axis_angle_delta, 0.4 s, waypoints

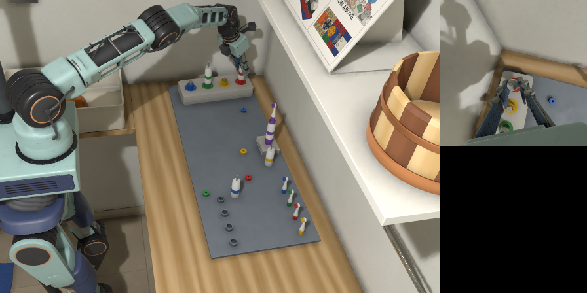R 680 470 109, 35 21 -91, 50 -87 0, 24. Base. Camera 204 -951 1132, 20 69 -69, 97 -22 6

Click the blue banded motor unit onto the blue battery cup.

position: 0.0 -0.1 0.0; rotation: -0.66 0.75 0.06 0.7; gripper: 3.7
base: 0.0 0.0 0.0
